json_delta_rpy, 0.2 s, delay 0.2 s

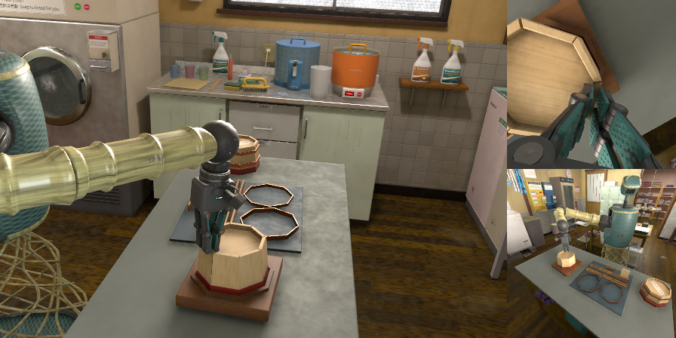R 582 -511 145, -9 -4 -99, -94 -32 10, 8. Camera 429 -1408 724, 25 88 -40, 97 -25 4

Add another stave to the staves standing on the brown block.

{"arm": {"grip": 0.21}}
